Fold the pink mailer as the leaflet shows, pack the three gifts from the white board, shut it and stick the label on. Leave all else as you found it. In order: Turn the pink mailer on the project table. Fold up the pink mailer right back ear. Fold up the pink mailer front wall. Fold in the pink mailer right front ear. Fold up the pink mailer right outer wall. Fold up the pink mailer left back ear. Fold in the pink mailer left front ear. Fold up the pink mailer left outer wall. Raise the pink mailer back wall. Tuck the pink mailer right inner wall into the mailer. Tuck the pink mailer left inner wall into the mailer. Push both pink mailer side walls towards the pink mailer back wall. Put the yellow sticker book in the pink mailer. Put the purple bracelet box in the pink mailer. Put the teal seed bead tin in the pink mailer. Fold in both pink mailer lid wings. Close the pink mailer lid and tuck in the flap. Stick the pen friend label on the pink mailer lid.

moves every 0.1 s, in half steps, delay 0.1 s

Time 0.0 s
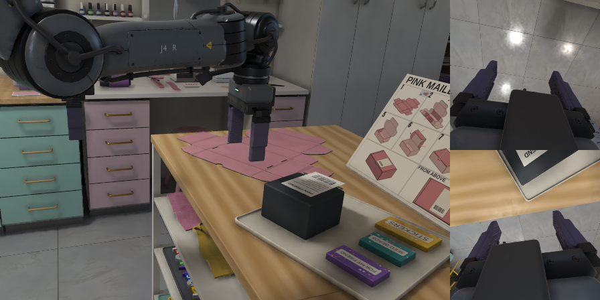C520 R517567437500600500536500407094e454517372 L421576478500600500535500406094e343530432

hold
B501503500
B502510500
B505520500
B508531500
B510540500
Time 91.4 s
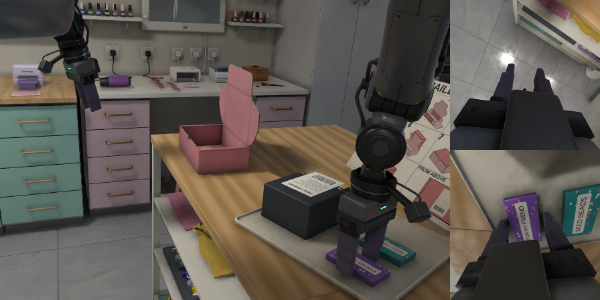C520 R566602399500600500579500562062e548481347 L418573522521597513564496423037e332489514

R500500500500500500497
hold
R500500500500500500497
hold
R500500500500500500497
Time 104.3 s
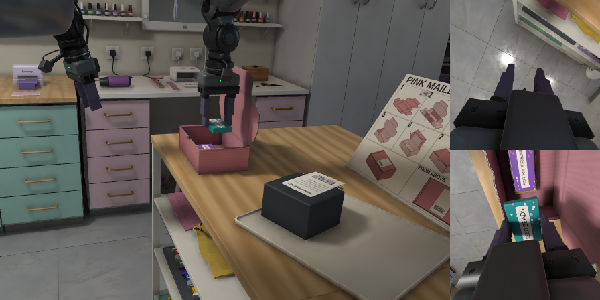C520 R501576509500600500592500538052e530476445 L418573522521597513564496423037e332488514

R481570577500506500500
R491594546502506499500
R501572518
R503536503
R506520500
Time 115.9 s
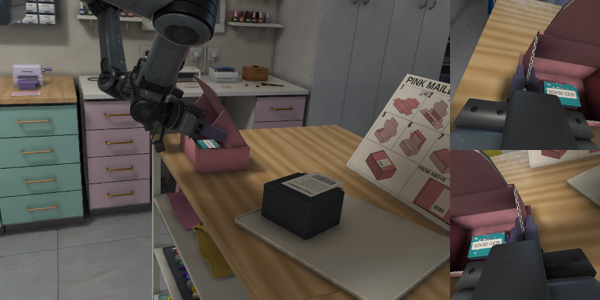C520 R508582502586539531534499406006e489504424 L492582549587540528530501405006e412504585

L502500499502502499500
L502500499
L502500499
R488494495
R454480483
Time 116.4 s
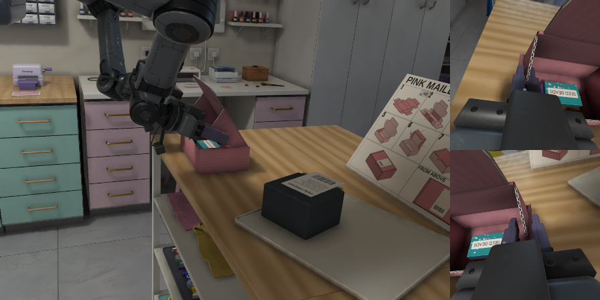C520 R508582502587539531534498406025e488503425 L492582549588540528529502404006e412505585

R438466468498494501528e508520442
R464458456491480504500e533460438
R499452447485466506500
R516448450485462506500
R520444464484464508500e516314498
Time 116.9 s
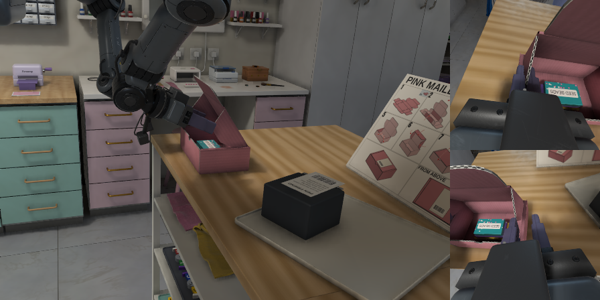C520 R499571491578545543551493414025e494495413 L492582548588540527529502404006e412504585

R522442474482464509500e493314496
R528436487482460511500e478334473
R531424515478454512500e479374433
R527420549476446512500e485426417
R520432576478444512500e493470440
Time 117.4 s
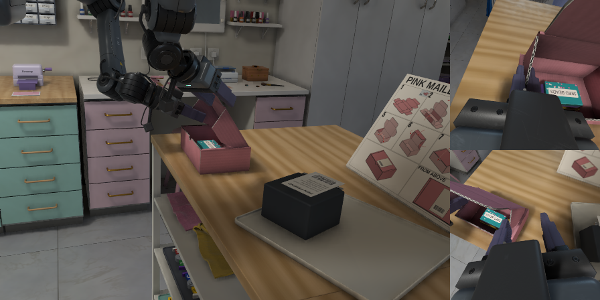C520 R507551492548562561584486448053e492447402 L492582548588540527529502404006e412505585

R508452589478446512500e501502481
R496468596476446512500e509524518
R487484601475446515500e506528556
R481498602477446514500e495520592
R474512600476446512500e483518618
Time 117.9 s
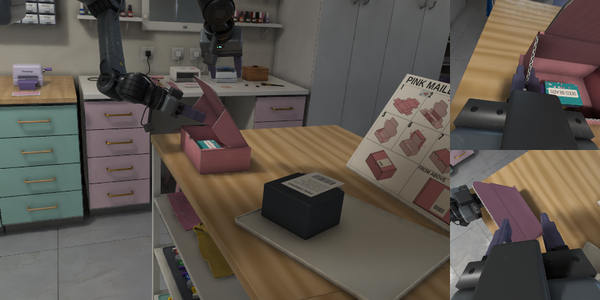C520 R506543516511578561599490495053e493450405 L492582548588540527529502404006e412505585

R469528595476446512500e471528634
R471528573482456511500e467530614
R486514535491478504500
R500502506
hold
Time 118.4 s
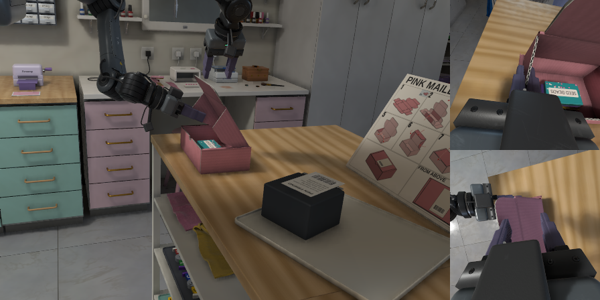C520 R500548534484587547595500532053e487456434 L492582549588540528529502404006e412505585

hold
hold
hold
R499500498
hold
hold
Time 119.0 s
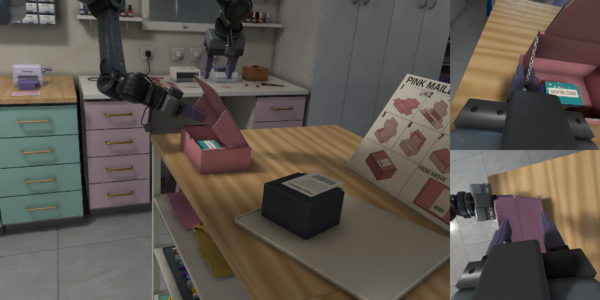C520 R500548534484587547595500532053e487456434 L492582549588540528529502404006e412505585

R490516494501498502500
R481532489501494502500
R474532486
R474528488
R476532488
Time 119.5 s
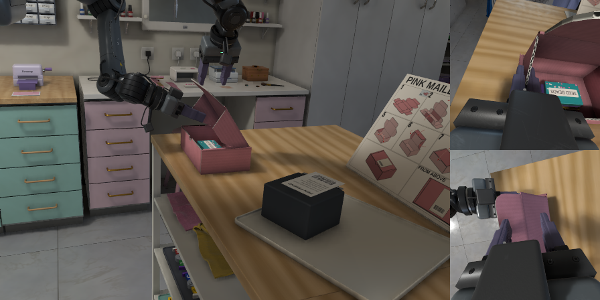C520 R496553532483586548594500534053e488458432 L492582548588539528529502404006e412505585

R479536491
R483540492
R488542495499498498500
R497540497500500492500
R504536499503500487500e504522499
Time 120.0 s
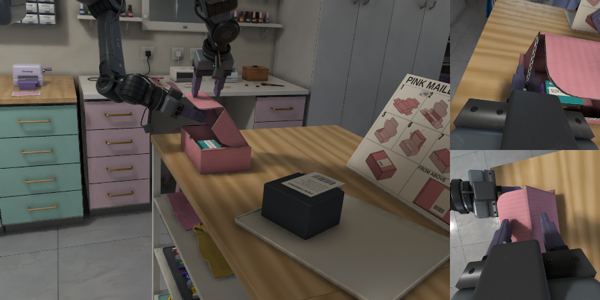C520 R493561531484586548594499534053e489462432 L492582548588539527529502404006e412505584

R509534502501498496500e503530503
R516532504496500507500e498536515
R518526506493500514500
R516518506492500518500
R514516505492500518500
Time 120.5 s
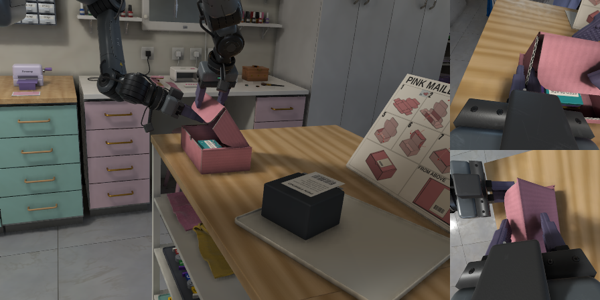C520 R496568532480586546594504534054e489470434 L492582549588540528529502404006e412505585

R514516505494500516500 L500498500499500498513
R509512502496500509500
R504508499
hold
hold
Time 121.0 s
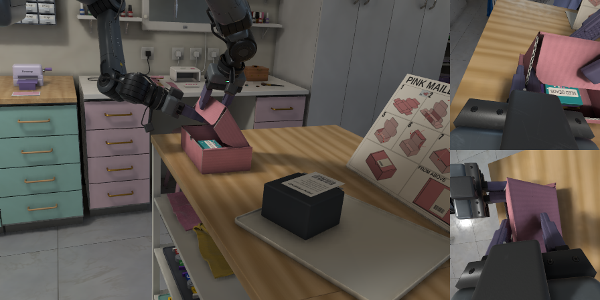C520 R498570533471585543593515534054e487475439 L492582549588539528530502405007e412505585

hold
L495498495
L468488488e481512505
L437476481e455528510
L422474479e437542510
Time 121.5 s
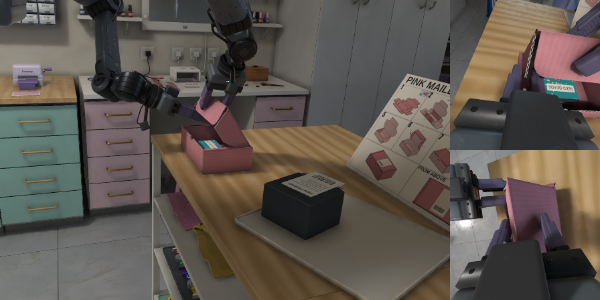C520 R499570533471585543593514534054e487475439 L487580547588539527529501404019e410506585

R498506499 L427474482501500502492e429538512
R493510498502500491500 L453474502495502512500e425490530
R489516497504500484500 L480476520489504519500e420436550
R489518497506502484500 L492478527485504522500
R488516495505502486500 L491484521485504522500
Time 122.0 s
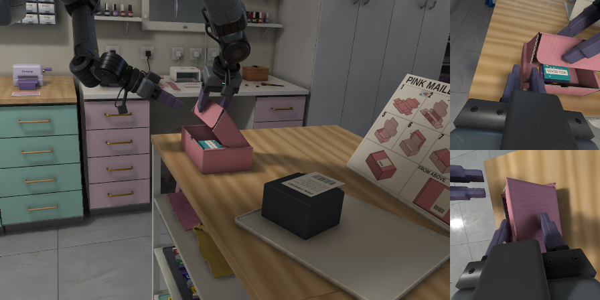C520 R497572532478586545594506534054e488474437 L475573547584549523528499404019e391506592

R488516495505500486500 L489486521487504522500
R488518495505500486500e507508486 L489484521487504520500
R488518495503500487500e507514486 L489484521487502522495
R491520496503500489500e504512491 L488486524489502521500
R488524495505500486500 L490492519493500514497
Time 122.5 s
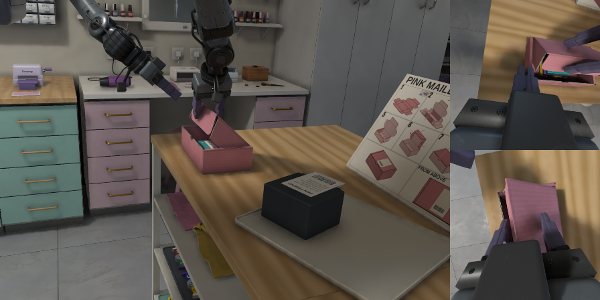C520 R495575531490586550594491534054e490474433 L472568552573567514526492404003e375488598

R486528495506500484500
R484534494506498484500e503524495
R482538492503500487521e503534489
R480530493498500501500 L498502501
R479518491493500514500
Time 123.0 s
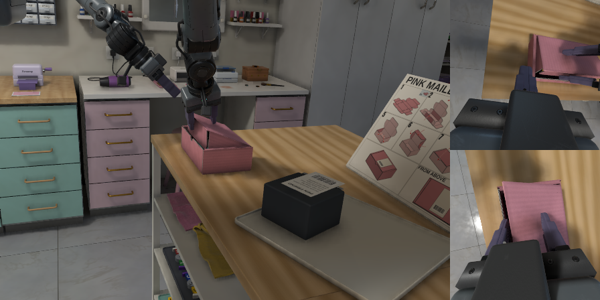C520 R491582530502584554591476533055e491479431 L471567554570570513526491404000e373485599

R482508492493500520500
R482508492491500523500
R488512495491500523500
R491518496491500523500
R493522498
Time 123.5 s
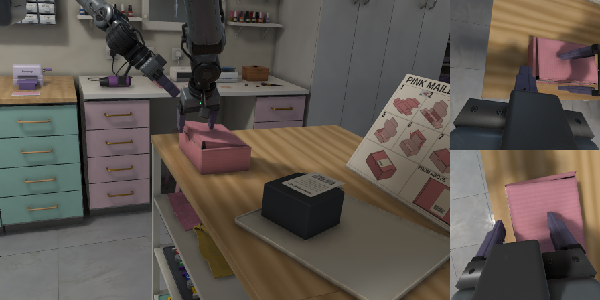C520 R487585528487586549594495534076e491482431 L471567554570570513526491404000e373485599

R495520497
R498514499499500502500
R498504499
R495478497
R501450498498502501492 L503500497499502502500
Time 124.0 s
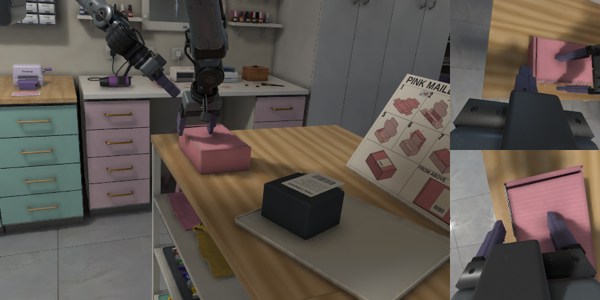C520 R486585528483586547594500534075e490484431 L471567554570570513526491404000e373485599

R527440499494510491500e502446501 L519496485496510507500
R548442496489520480500 L536492472491518515500
R560452484486524477500 L541490469491522521500
R565462471486524477500 L539492467491522521500
R564472461485526475492 L539492467491522521500
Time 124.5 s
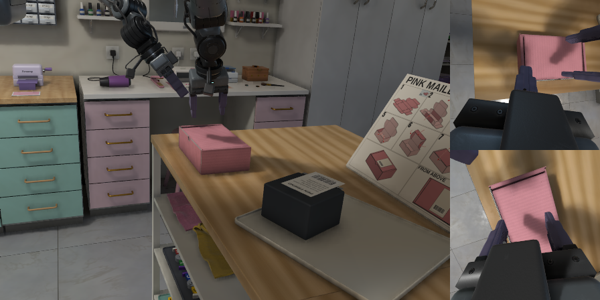C520 R499571524506592539597486518068e490470432 L480566547560580497512487402000e386482598

R563478455485526475500e493464506 L539492467491522521500
R562484453484524477492e490468511 L539490467491522521500
R561486449484524477500 L539490467491522521500
R561490447485526475492 L541492467491520521500
R559492448485526475500 L538492470490520519500
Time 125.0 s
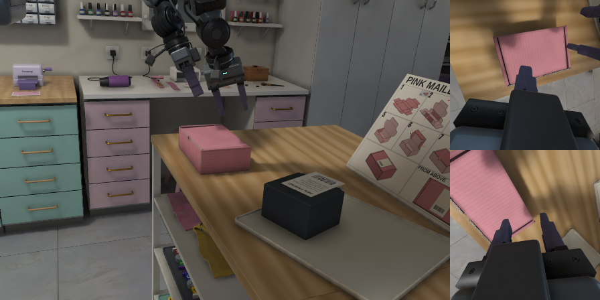C520 R515566512532592523594467499045e489463433 L490563539543588480496480402000e401479595

R558494446486524477492e498510509 L522496482
R558496444486524477500e500518508 L507498494499504502500
R555500442485526475494e493512514
R556500444485526475500
R556500444486524477500
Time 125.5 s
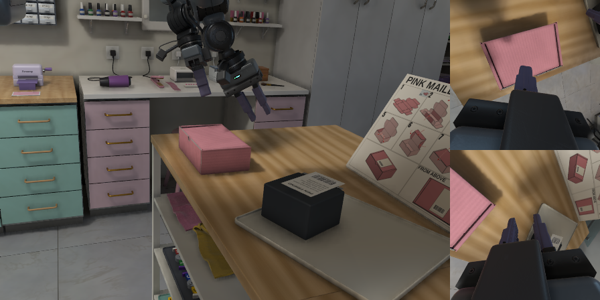C520 R531565497556583500582445484030e488465436 L494562536535590474491476403000e410478591

R555500440486524477500
R557500440483526475500
R555502442485526475500
R553504443486526477500e491554521
R555504440485524475500e489564515 L500500500e504494501
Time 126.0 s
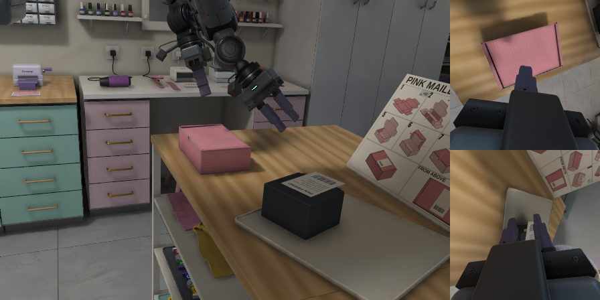C520 R547565480570567474562425475030e485473442 L494562536535590474491476403000e409478591

R555504440485524475500e484574519
R551504443486524477500e477580522
R545506449487522481500e472576518
R538504457489518482500e463572524
R534504462492516484500e454570529
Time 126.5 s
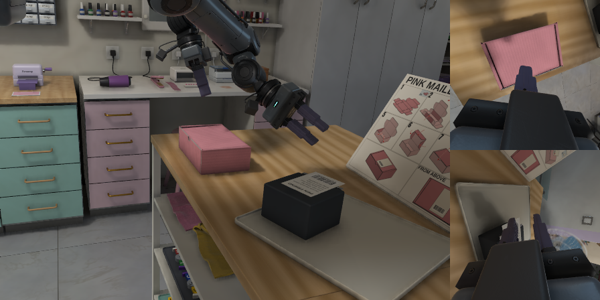C520 R562567464573545449537411475030e477497448 L494562536535590474491476403000e409477591

R519502477495508489500e468544521
R506502490497502497500e489514507
R502498501
hold
hold
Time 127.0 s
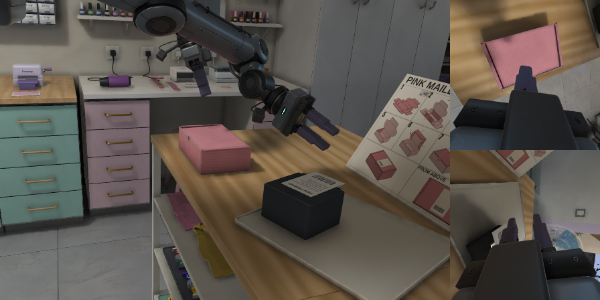C520 R565567460573540444532408476030e473503451 L494562536535590474491476403000e409477591

hold
hold
R502520508499498496500e469532516
R505538511496498493500e454548522
R500550506492500492500e474538505
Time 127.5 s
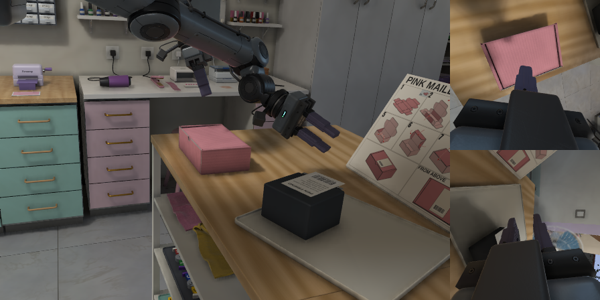C520 R565570462574538445530408477030e470506453 L494562536535590474491476403000e409477591

R500554494491500490500e499534480
R498556486491500488500e511538464
R487548474491500488500e519536454
R481534466493500487500e523526453
R489518474
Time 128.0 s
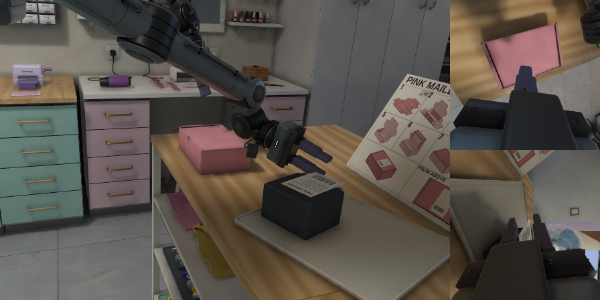C520 R563584458577525442519403485030e470517445 L494562536535590474491476403000e409477591

R497506488498498499500
hold
R501500502500500500494
hold
hold
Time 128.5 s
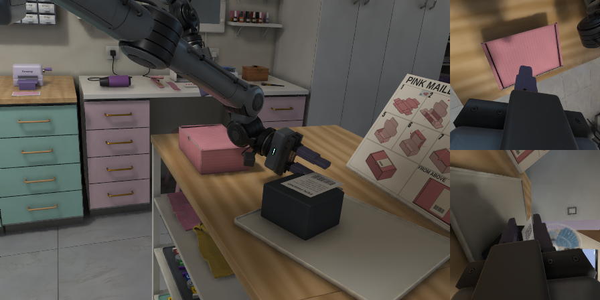C520 R563585456578523442519403486030e471518443 L494562536535590474491476403000e409477591

hold
R501498502500500500494
hold
R500500500500500500494
hold
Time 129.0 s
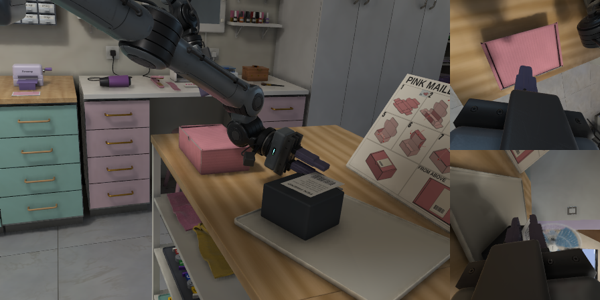C520 R563584456578523442519403486012e471518443 L494562536535590474491476403000e410477591

R500500500500500500496
R500500500
R500500500500500500497
hold
hold
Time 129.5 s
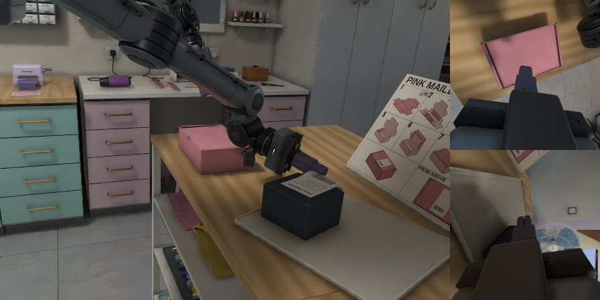C520 R563585456578523442519403486000e471518443 L494562536535590474491476403000e410477591

hold
Re506500492
Re520502472
R500502500e530504455
Re530508447
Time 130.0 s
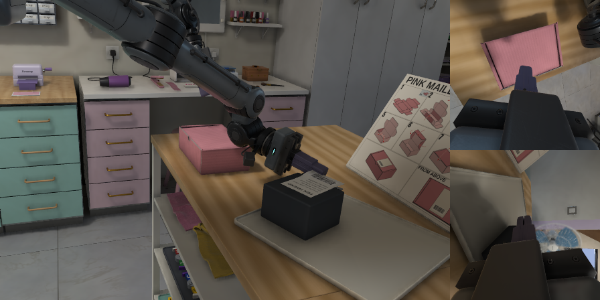C520 R563584456578523442519403486000e473518441 L494562536535590474491476403000e409477591

R500500500e524510448
Re517512454
Re512512460
Re507512465
Re505512472
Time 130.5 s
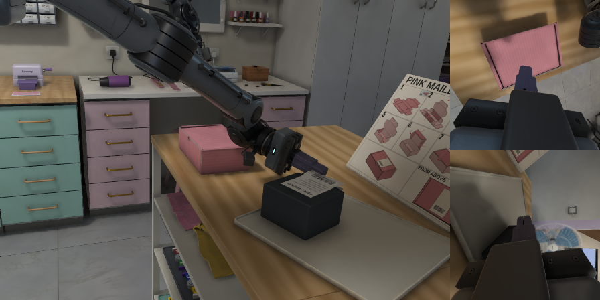C520 R562585456578524442519403486000e479521428 L494562536535590474491476403000e409477591

Re501512479
hold
Re495512489
hold
Re491514498
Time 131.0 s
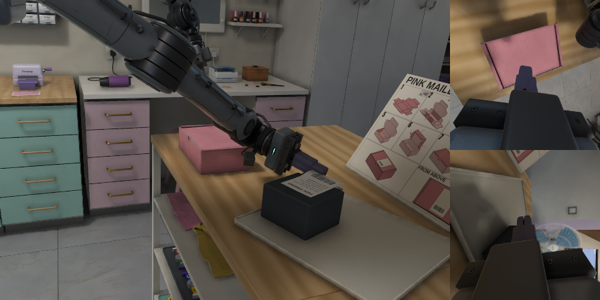C520 R562585456578524442519403486000e478524423 L494562536535590474491476403000e409477591

Re487516505
Re482516511
Re480514518
Re477514522
Re473516530
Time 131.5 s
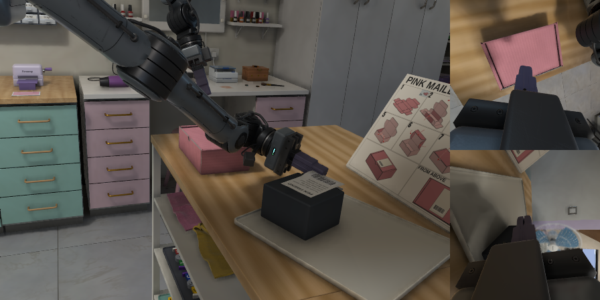C520 R562585456578524442519403486000e475528425 L494562536535590474491476403000e409477591

Re468514537
Re465510542
R499486502e483504523
R499468502e505498497
R497460503e518492483
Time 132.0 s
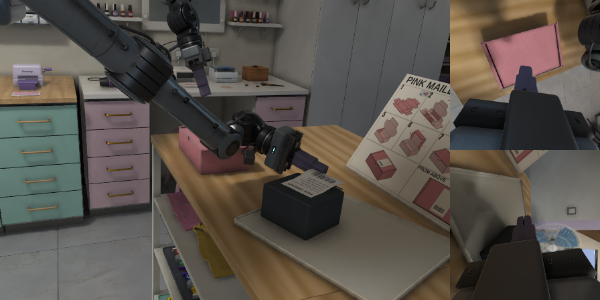C520 R562583456578524442519403486000e468531433 L494562536535590474491476403000e410477591

R497460505
R489464513500484500500
R477468524500462500500
R468478529500450500500e552478406
R466482538500444500500e546472407
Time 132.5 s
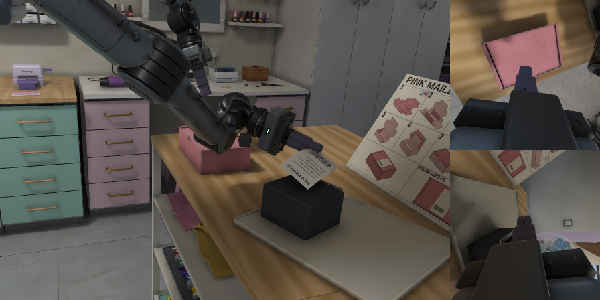C520 R559573460588524458522403489000e476528421 L494562536535590474491476403000e409477591

R466484544498442501500
R465486548498440501500
R465488550500438500500
R466490552500438500500
R467490556500438500500
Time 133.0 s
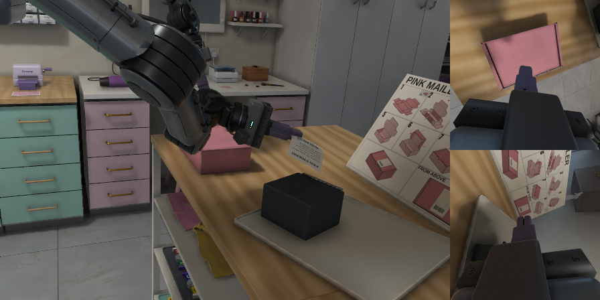C520 R549568473596524511524403504000e484523395 L494562536535590474491476403000e409477591

R467494558502438501500e505472422
R465496557501438502500e508464436
R467498556501438502500e510460452
R458502552501436504500
R439506543502436501500
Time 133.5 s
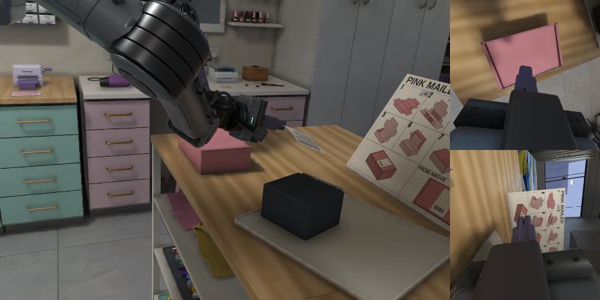C520 R540567488575524562519403516000e485516377 L494562536535590474491476403000e409477591

R426512534502438501500
R422514533502438501500
R424512534504438501500
R426512534504438501500e513484517
R422512535502438501500e516484531
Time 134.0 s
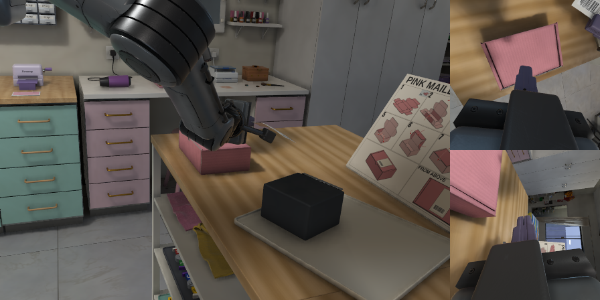C520 R520569498528522593507402521000e487510372 L494562536535590474491476403000e409477591

R424510534502438501500e517488543
R424510534502438501500
R424510534504438501500
R426510534504440499500
R426510534504440499500
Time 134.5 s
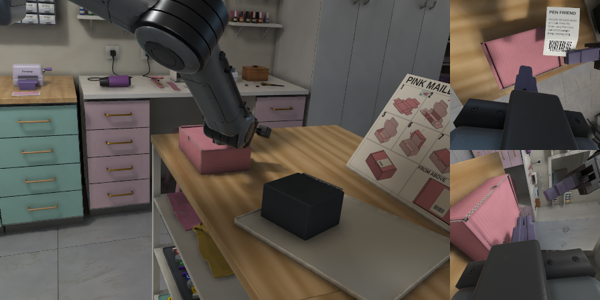C520 R497572508466518592494402517000e491509390 L494562536535590474491476403000e410477591

R441506526502452501500
R468504512501476502500
R492500500500494500500
hold
hold
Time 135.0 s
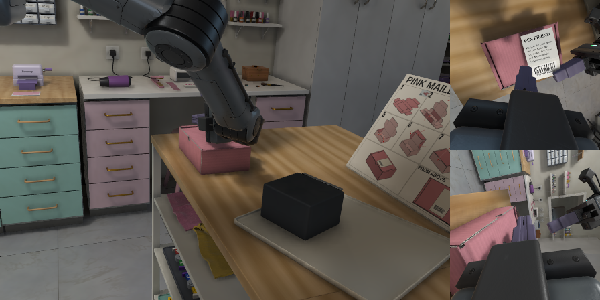C520 R489573512446517582491401514000e491510399 L494562536535590474491476403000e409477591

R502522499 L526522481
R500542494 L552546460500498500500
R501548489 L559554450
R502544491 L558554452e567524454
R499528498 L557552456500498500500
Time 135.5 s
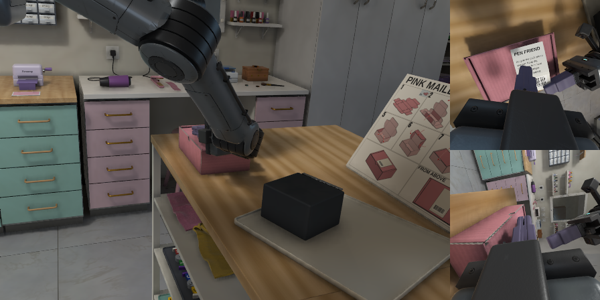C520 R489581510446517583491401514000e489515401 L505572527535590474491476403000e420482585

L553550457
L534544473
R501500498 L510536491
L499532502
R498500501500500500513 L499528502
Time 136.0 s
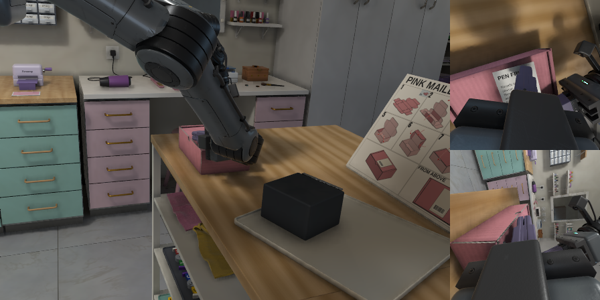C520 R489584510446517583491401514000e487517403 L514584520535590475492476403000e432489574

L500518500
hold
hold
hold
hold
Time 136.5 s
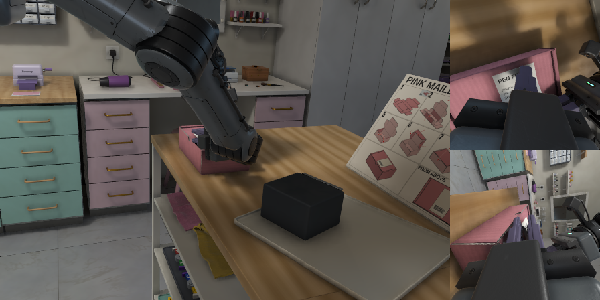C520 R489584510446517583491401514013e487517402 L514587520535590474492476403000e432491574

R497498497
R486496485
R475492469499500498527 L500504500
R476484457495500497500 L491492496
R483478449490500494500 L479480491
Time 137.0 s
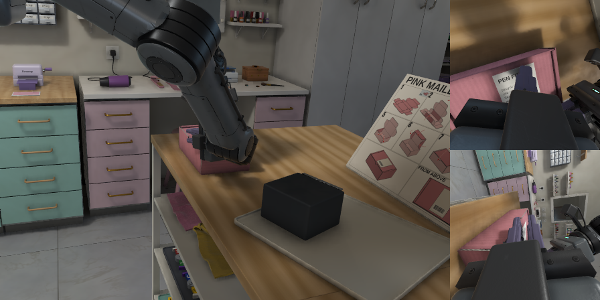C520 R485582505446518583490402515013e489515398 L513586520535590475492476403000e432491574

R489476449488500493500 L468482488e488482516
R495476448488500493500 L464494487e484490517
R499476449490498492500 L470514489e488508509
R501476448490498492500e503456450 L480524493e494514502
R503474448488500495500e498462443 L482504492
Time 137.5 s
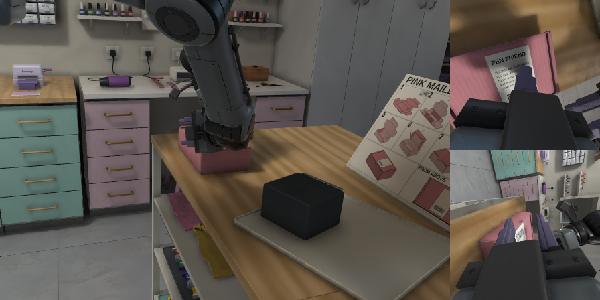C520 R483576491448531580483405525040e494499384 L505586517535590475492476403000e429490577

R503474448488500495500e498456451 L477480491
R503476450488498493500e493462450 L468482490
R505476449490498492500 L464496487
R505476447490500492500 L470516489
R506476453488500495500e487470458 L482524492
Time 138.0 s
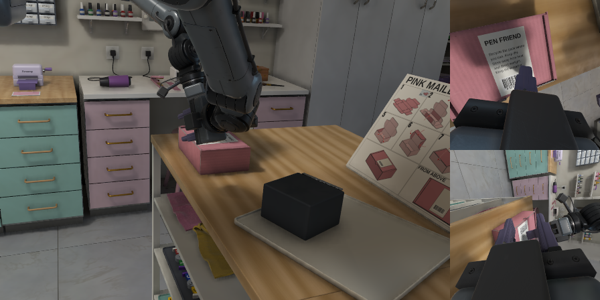C520 R485568475451544576476410536040e492486366 L497585514535590475492476403000e425490580

R505486472493500496500e491490473 L493500498
R500496492e495496489 L497468505500500500540
Re500502500 L485452529
L472450551
L465458565
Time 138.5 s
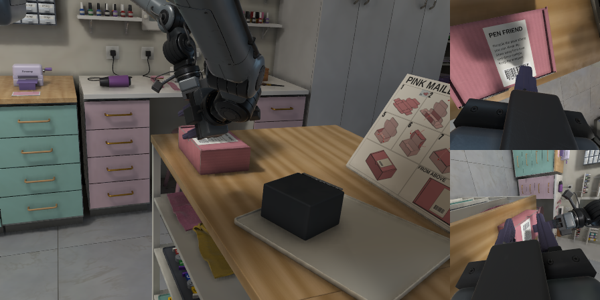C520 R485566471452547574475412539040e490484362 L494579518535590475492476403002e422488583

L467464571
L469466572e433474536
L470470574e432474532
L468476576e434482525
R500500500 L469478578e431488522
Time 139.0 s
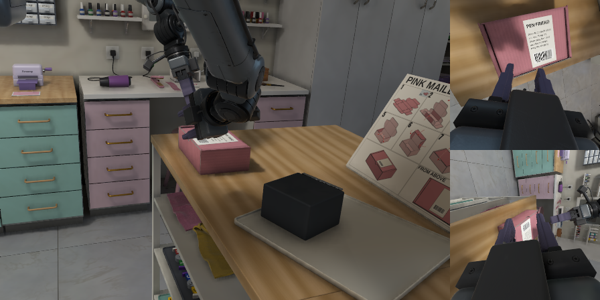C520 R485566471452547574475412539040e490485362 L484569538535590475492476403040e404480593

L471478578e435488519
L471484573e444490515
L482490544
L495496514
hold
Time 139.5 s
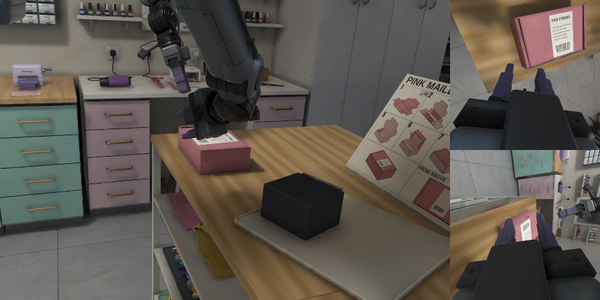C520 R485566471452547574475412539040e490484362 L477565554535590474492475403040e388478598

hold
hold
hold
L502500499
hold
